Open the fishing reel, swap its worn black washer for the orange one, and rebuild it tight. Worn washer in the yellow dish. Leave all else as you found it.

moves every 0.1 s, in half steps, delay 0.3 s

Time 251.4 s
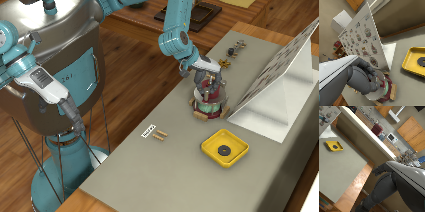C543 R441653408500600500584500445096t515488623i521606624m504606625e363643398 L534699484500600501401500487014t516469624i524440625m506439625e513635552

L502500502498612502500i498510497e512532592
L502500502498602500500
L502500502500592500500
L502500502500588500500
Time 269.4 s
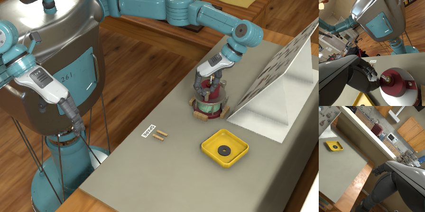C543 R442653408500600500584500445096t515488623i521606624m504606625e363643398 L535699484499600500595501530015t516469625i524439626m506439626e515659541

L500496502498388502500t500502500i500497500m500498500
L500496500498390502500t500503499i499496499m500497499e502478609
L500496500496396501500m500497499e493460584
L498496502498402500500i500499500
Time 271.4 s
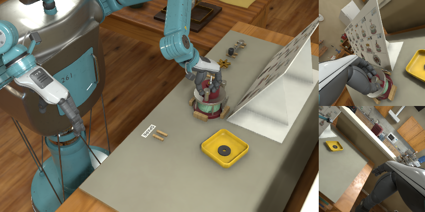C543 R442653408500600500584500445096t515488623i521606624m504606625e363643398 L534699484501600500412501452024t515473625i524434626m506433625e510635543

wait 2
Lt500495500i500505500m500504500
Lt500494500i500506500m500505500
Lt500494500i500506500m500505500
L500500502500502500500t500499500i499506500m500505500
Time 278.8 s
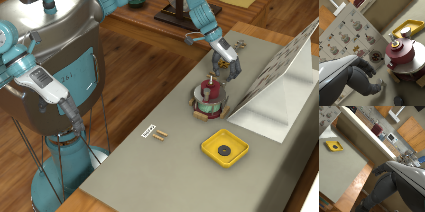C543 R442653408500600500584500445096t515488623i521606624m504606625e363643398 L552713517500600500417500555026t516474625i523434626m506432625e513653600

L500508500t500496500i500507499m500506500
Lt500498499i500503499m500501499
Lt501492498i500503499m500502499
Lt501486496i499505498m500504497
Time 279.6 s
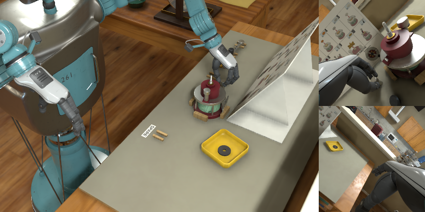C543 R442653408500600500584500445096t515488623i521606624m504606625e363643398 L552718517500600500417500555014t515469624i524442626m506438625e513654600

L500490500t502487496
L500484500
L500476500
L500460500
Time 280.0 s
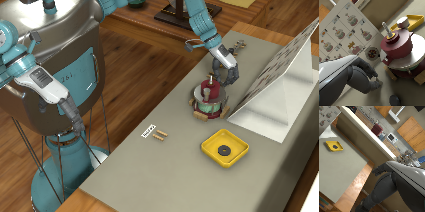C543 R442653408500600500584500445096t515488623i521606624m504606625e363643398 L552717517500600500417500555013t515468624i524443626m507438625e513654600

L500446498500494500500e496474499
L500446498500470500500e500468482
L498452498500444500500e507464463
L497460496502424500500
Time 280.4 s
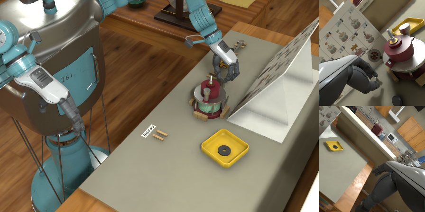C543 R442653408500600500584500445096t515488623i521606624m504606625e363643398 L552711517500600500416500555013t515468624i524443626m507438625e512651601

L497458494502416500500
L493458491500412500500
L491462489500410500500e506458408
L488468482502410500500
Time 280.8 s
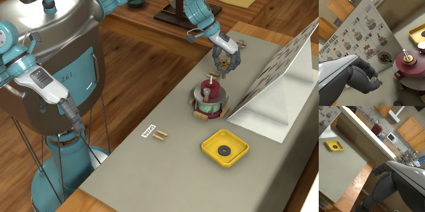C543 R442653408500600500584500445096t515488623i521606624m504606625e363643398 L552701516500600500401500515013t515468624i524442626m507438625e515644591

L483474478502412500500
L477484473502412500500e492478394
L474494470502412500500e478468388
L474498468502412498500e473476394
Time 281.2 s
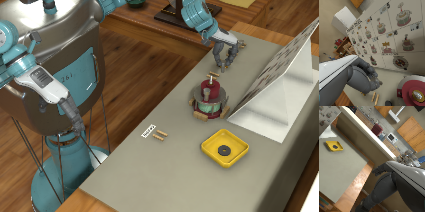C543 R442653408500600500584500445096t515488623i521606624m504606625e363643398 L550693514499600500412499452013t515468624i524442626m507438625e516637571

L476502469500412498500e476496404
L479512473500414500500e480514419
L484518480500424500500e490530438
L491514489500452500500
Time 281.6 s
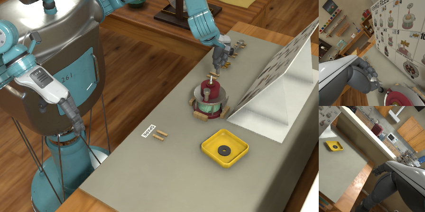C543 R442653408500600500584500445096t515488623i521606624m504606625e363643398 L545692507500600500459500409013t515468624i524442626m507438625e511633549

hold
hold
hold
hold
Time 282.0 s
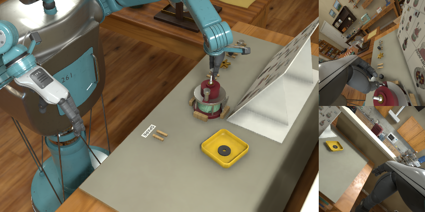C543 R442654408500600500584500445096t515488623i521606624m504606625e363643398 L542695504500600500503500400013t515468624i524442626m507438625e510638541

hold
hold
hold
L504504499
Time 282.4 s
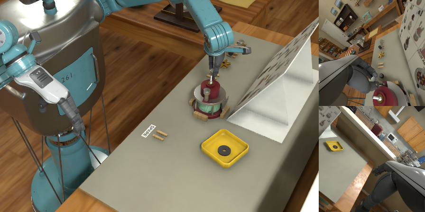C543 R442653408500600500584500445096t515488623i521606624m504606625e363643398 L542695504500600500503500400013t515468624i524442626m507438625e510638541

L506508497
L504510499
L500508500
L500508500
L500510500
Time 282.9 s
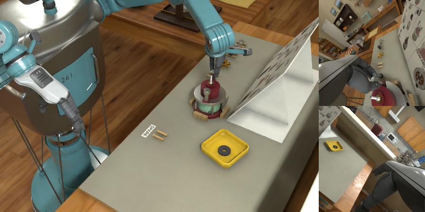C543 R442653408500600500584500445096t515488623i521606624m504606625e363643397 L543696503500600500503500400013t515468624i524442626m507438625e510639540

L500510500
L500510500
hold
L500500500
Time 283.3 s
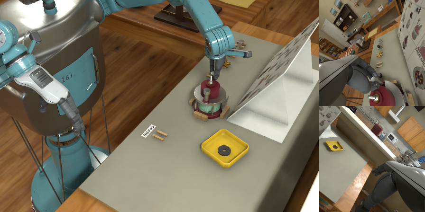C543 R442653408500600500584500445096t515488623i521606624m504606625e363643398 L543698504500600500503500400013t515468624i524442626m507438625e511640540

hold
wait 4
L498500498500512500500
L498500498500528500500t502483494i498509496m499510496
L501502496500562500500t502482494i498510496
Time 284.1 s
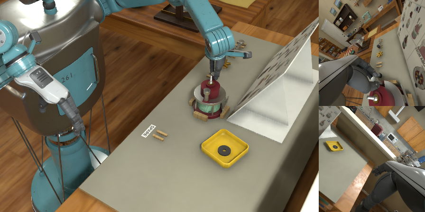C543 R442653408500600500584500445096t515488623i521606624m504606625e363643398 L543698504500600500503500400013t515468624i524442626m507438625e511640540

L501502496500592500500t501481494
L499502496500608500500t501482494e504462565
L499502496500610500500
L499502496500610500500
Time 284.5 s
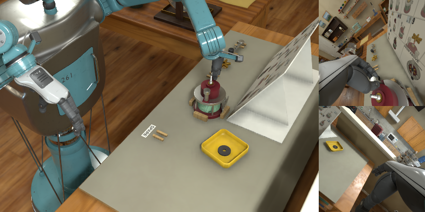C543 R441653408500600500584500445096t515488623i521606624m504606625e363643398 L543699503500600500462500408012t516467624i524443625m506438625e511636547

L498502498500610500500e508490594
L498502498498610500500
L498502498500610502500e504512605
L498502498500610502500
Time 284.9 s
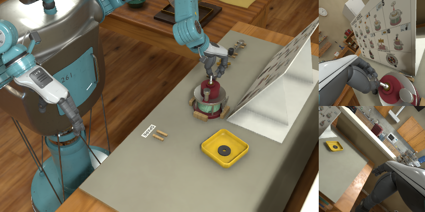C543 R441653408500600500584500445096t515488623i521606624m504606625e363643398 L542699503500600500406500465012t515467624i524443625m506438625e513631564

L498502498500610500500
L498502500498604500500e498538580
L500502500498596502500
L500502498500590502500
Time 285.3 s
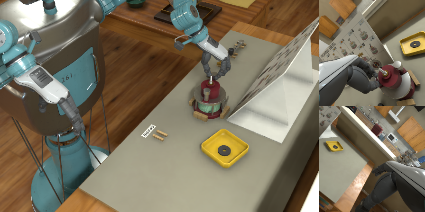C543 R442653408500600500584500445096t515488623i521606624m504606625e363643398 L541699503500600501410500543012t515468624i523444625m506438625e513636585

L500502498500586502500
L500502498498580502500e513552508
L500502498498550502500
L501502496498520502500
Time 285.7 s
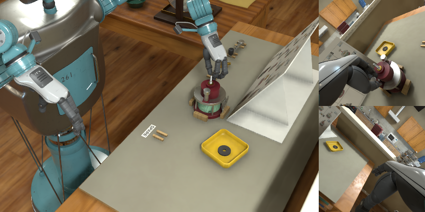C543 R442653408500600500584500445096t515488623i521606624m504606625e363643398 L541699503501600501457499590012t515468624i523444625m506439625e513643594

L501500496
hold
Lt500485495i499505498m500506497
L502502498502496502500t500495498i500502499m500502499
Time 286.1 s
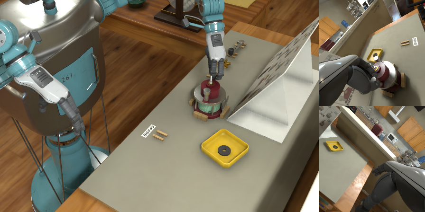C543 R441653408500600500584500445096t515488623i521606624m504606625e363643398 L541699503501600499479501598012t516469624i523444625m506439625e514648595

L506500501502488502500t500501500i500499500m500499500
L504500501500460502500t500501500i500499500m500499500
L504500501500430502500t500501500i499498500m500498500
L502500500502412502500t500501500i499498500m500497500e500480488
L500498500502404500500t500504500i499496500m500496500e508490471
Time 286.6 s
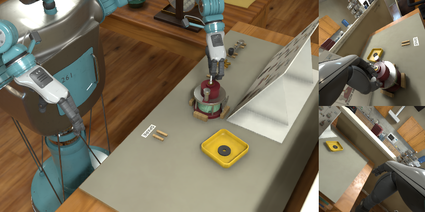C543 R441653408500600500584500445096t515488623i521606624m504606625e363643397 L541699503500600500473500596015t516471624i524443625m506438625e514647595

L500498500500400498500t500503500
L502498498500392498500t500501500i500498499m500499500
L502494498500386500500
L500496498500384500500m500501500e503468396
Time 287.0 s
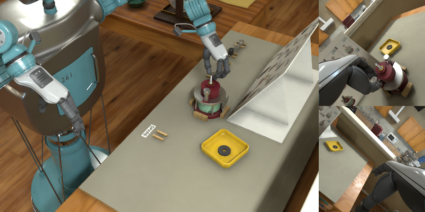C543 R441653408500600500584500445096t515488623i521606624m504606625e363643397 L541698503500600501421499561022t516473624i523439625m506435625e515644590

L500500498500386500500
L500502498502386500500i500497501e494488392
L498506500502384500500t499500500m500499500e485488395
L498504498502384500500e479490400
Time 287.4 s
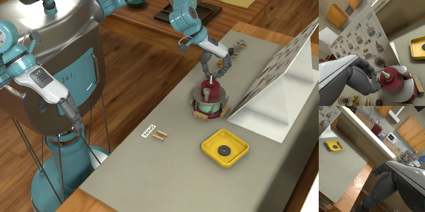C543 R442653408500600500584500445096t515488623i521606624m504606625e363643398 L542697503500600500401500484022t516473624i523437625m506435625e516638570

L498502498502386500500e474494404
L500504500500386500500i501499500e477506414
L502504496500396500500t502501500e481518429
L501504496500436500500
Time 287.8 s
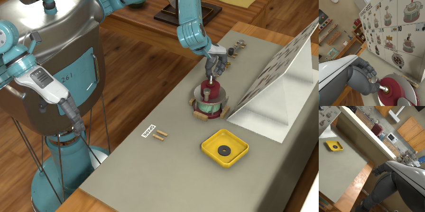C543 R442653408500600500584500445096t515488623i521606624m504606625e363643397 L542698503500600500446500416023t514473624i523435625m506434625e512637549

hold
hold
L500500500
L500500498m501500500
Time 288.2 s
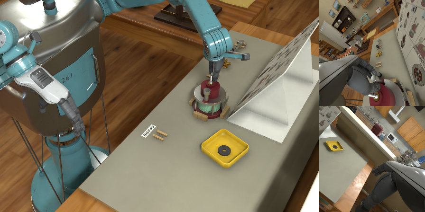C543 R442653408500600500584500445096t515488623i521606624m504606625e363643397 L542699503500600500503500400024t515473624i524434625m506434625e510639540

hold
hold
hold
Lt500497500i500504500m500503500
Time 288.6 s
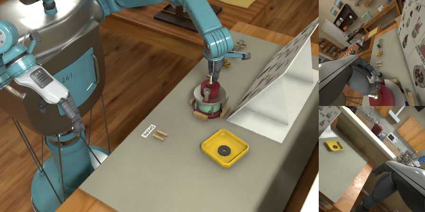C543 R442653408500600500584500445096t515488623i521606624m504606625e363643397 L542699503500600500503500400024t515473624i524434625m507434625e510639540

Lt500496500i500505500m500504500
Li500506500m500505500
L500500500500502500500t500496500i499500499m500499500
L500500498500506500500i499499499
L500500498500516500500t500496500
L500500500500552500500t500496499i499506499m499505499
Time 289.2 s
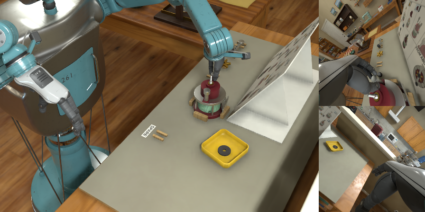C543 R442653408500600500584500445096t515488623i521606624m504606625e363643398 L542699503500600500502500400018t516469624i525437626m507437625e510639540

L500500502500590500500t501489496i499511498m499509497e502460549
L498500502500610500500t501483494i499513497m499511496
L498502500500612500500t501483494i499510497
L500500500500612500500t501482494i498510497e507476586
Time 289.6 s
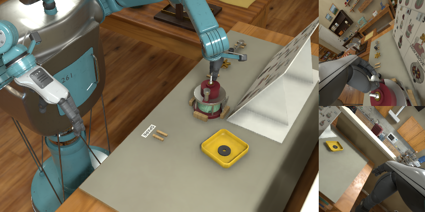C543 R442653408500600500584500445096t515488623i521606624m504606625e363643397 L542699503500600500476500403016t516467624i524436625m506436625e510634545

L500500500500612502500i498509497
L500500500500612502500e507498604
L500500500500612500500
L500502500500612500500e509540614
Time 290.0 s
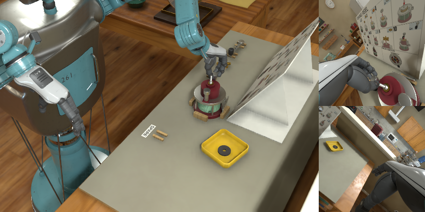C543 R442653408500600500584500445096t515488623i521606624m504606625e363643398 L542699503500600500412501452013t516466624i524439625m506438625e512629563

L500500500500612502500
L502500500498606502500
L502502498498598500500
L502500498500592500500
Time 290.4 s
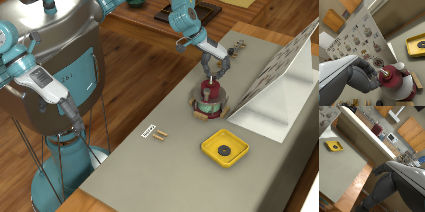C543 R442653408500600500584500445096t515488623i521606624m504606625e363643398 L541699504500600501405500532013t516467624i524439625m505438625e513636586

L502500498500588500500
L502500496498580502500
L502500496498552502500t500483494e510532497
L501500496498522502500
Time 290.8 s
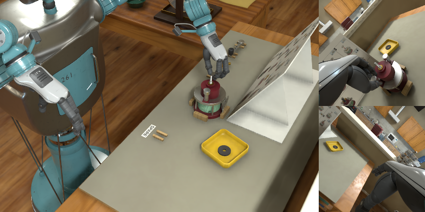C543 R441653408500600500584500445096t515488623i521606624m504606625e363643398 L541699504500600501449500586013t516467624i524440625m505438625e513644595

hold
hold
L501500496502498500500t499485495i499506498m500505498
L500500498502490500500t500494498i499502499m500502499
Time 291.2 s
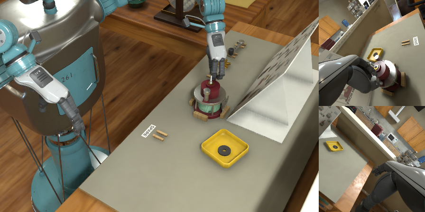C543 R442653408500600500584500445096t515488623i521606624m504606625e363643398 L542699504500600499479501598013t517467624i524440625m505439624e514649596

L498498498502460502500t500501500i500499500m500499500
L498498498500430502500t500501500i500499500m500499500
L498498498500412500500t500502500i500498500m500498500
L498498498500404500500t501502500i500498500m500498500
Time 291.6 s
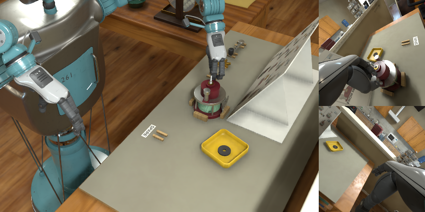C543 R442653408500600500584500445096t515488623i521606624m504606625e363643398 L542699504501600500473500596014t516468624i524439625m505438625e514647596

L500498498500400500500i500497500m500498500
L500498500500392500500
L500496500502386500500t500501500i500498500e506462406
L500498498502384500500t499501500
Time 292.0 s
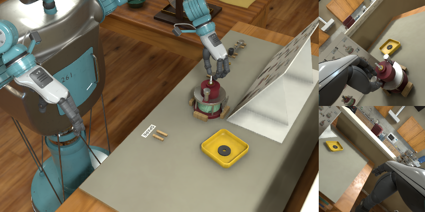C543 R442653408500600500584500445096t515488623i521606624m504606625e363643398 L541698504500600500421500561020t516471624i524437625m506435625e514641590

L500500498502384500500i500499500m501500500e497476385
L500504500502384500500t499501500m501499500
L500504500502384500500t499501500
L498504500502386500500e487508399
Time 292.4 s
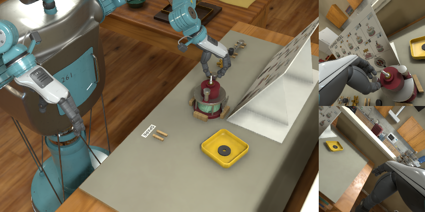C543 R442653408500600500584500445096t515488623i521606624m504606625e363643398 L542698503500600499401500484022t516472624i524435625m506435625e515635569

L498504500502386502500i500499500e478500406
L498502500502386500500
L498502498500396500500e487526432
L498504498502436500500
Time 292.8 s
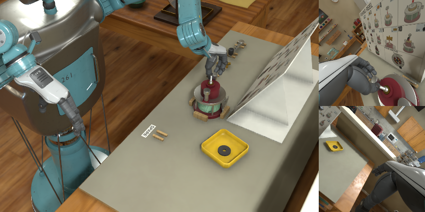C543 R442653408500600500584500445096t515488623i521606624m504606625e363643397 L542698503500600500446500416023t515472624i524434625m506434625e512636549

hold
L500500502500498500500
hold
hold
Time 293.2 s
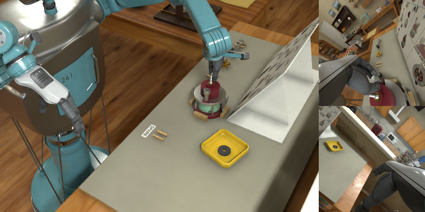C543 R442654408500600500584500445096t515488623i521606624m504606625e363643397 L542699503500600500503500400024t515472624i524434625m506434625e511640540

hold
hold
L500500500t500497500i500503500m500503500
Lt500495500i500504500m500505500
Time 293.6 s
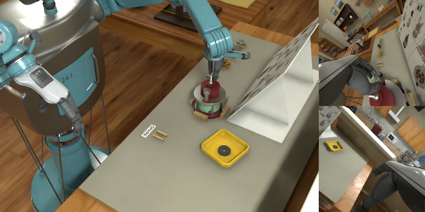C543 R442653408500600500584500445096t515488623i521606624m504606625e363643397 L542699503500600500503500400024t515473624i524434625m506434625e511640540

L500500500500502500500i500504500
Lt500496500i499504500m500505500
L500500498500506500500i499501500m500501500
L500500498500516500500t501490497i499504499m500504498
L500502500500552500500t501483494i499508497m499507496
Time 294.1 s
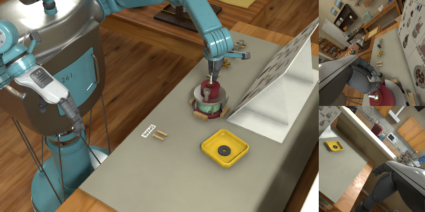C543 R442653408500600500584500445096t515488623i521606624m504606625e363643397 L542699503500600500502500400017t515469624i524437625m507437625e511639541

L500502500500590500500t501482494i499510497m499509496e502462547
L500500500500610500500t501482494i498511497m499509497
L500500500500614500500i498510497m500509497
L500500500500612502500e507476588
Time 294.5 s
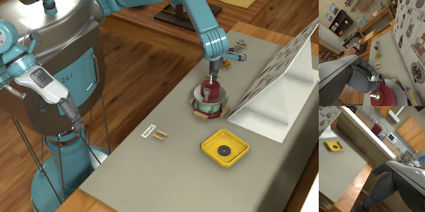C543 R442653408500600500584500445096t515488623i521606624m504606625e363643397 L542699503500600500476500403014t515467624i524437625m506439625e511635546

L500502500500612502500
L500502500500612500500e507500604
L500502500500612500500
L500502498500612502500e502526607
